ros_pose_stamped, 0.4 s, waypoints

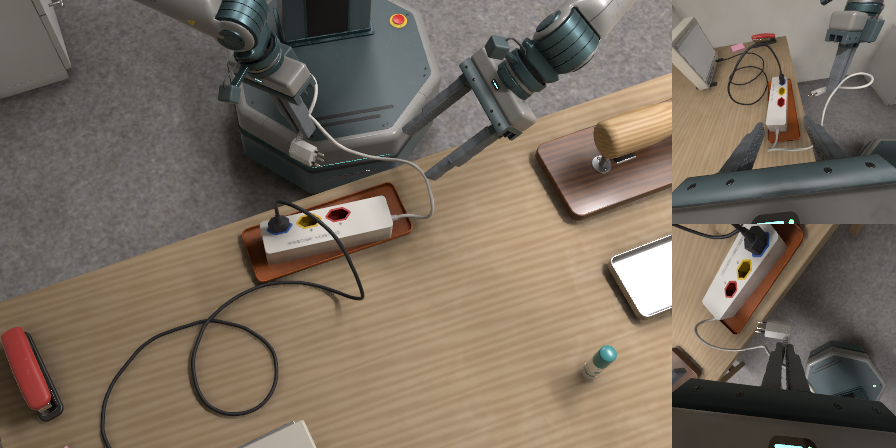R 595 -168 878, 14 29 -95, -72 -63 -30, 7. L 720 -2 952, 13 -75 -65, -99 -17 0, 74. Camera 1322 -264 2015, -43 9 -90, 20 98 0
right_pose: {position: {x: 0.5952, y: -0.1682, z: 0.8782}, orientation: {x: -0.903, y: 0.398, z: -0.003, w: 0.164}}
right_gripper: {position: 0.0075}
left_pose: {position: {x: 0.7200, y: -0.0024, z: 0.9516}, orientation: {x: 0.696, y: -0.586, z: 0.319, w: 0.267}}
left_gripper: {position: 0.0738}

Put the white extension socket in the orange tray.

right_pose: {position: {x: 0.6674, y: -0.1338, z: 0.9473}, orientation: {x: -0.959, y: 0.240, z: -0.109, w: 0.104}}
right_gripper: {position: 0.0000}
left_pose: {position: {x: 0.6834, y: 0.0885, z: 0.9981}, orientation: {x: 0.694, y: -0.587, z: 0.318, w: 0.269}}
